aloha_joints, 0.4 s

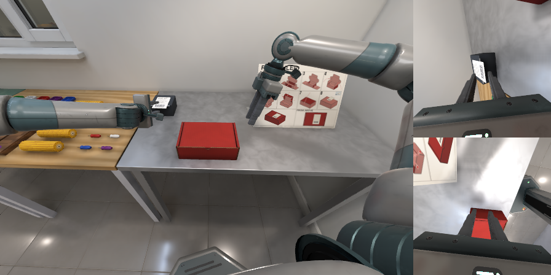R joints 113 60 -104 108 113 -85 -27, 545 -318 131, -2 22 -97, -96 28 9, 35. L joints 101 30 -114 109 -159 55 7, 786 64 100, 86 -25 -44, -42 12 -90, 35. Torso joints 616. Base. Camera 135 -22 485, 69 -18 -70, -26 -97 0
[1.758, 0.529, -1.983, 1.899, -2.769, 0.955, 0.127, 0.28, 1.981, 1.055, -1.808, 1.885, 1.967, -1.476, -0.473, 0.27, 0.616, 0.000, 0.000, 0.000]

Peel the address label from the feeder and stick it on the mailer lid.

[1.726, 0.491, -1.977, 1.796, -2.771, 0.899, 0.109, 0.28, 1.979, 1.055, -1.809, 1.884, 1.967, -1.475, -0.474, 0.27, 0.616, 0.000, 0.000, 0.000]
